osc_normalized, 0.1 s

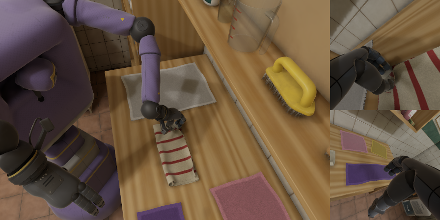R 527 -167 335, 0 0 -100, 100 0 0, 83, tips 17 -11 104, 26 92 107, 7 92 107. L 532 275 28, 1 2 -100, -42 -91 -2, 23, tips 17 -21 105, 26 -60 107, 7 -60 107. Camera 760 -191 821, -31 52 -80, 86 51 0

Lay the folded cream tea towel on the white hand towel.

[0.000, 0.000, 0.000, 0.000, 0.000, 0.000, -1.00, 0.000, 0.000, 0.000, 0.000, 0.000, 0.000, 0.000, 0.000, 0.000, 0.023, 0.017, 0.007, 0.083, -0.032, 0.000, 0.44, 0.000, 0.000, 0.000, 0.000, 0.000, 0.000, 0.000, 0.000, 0.000]
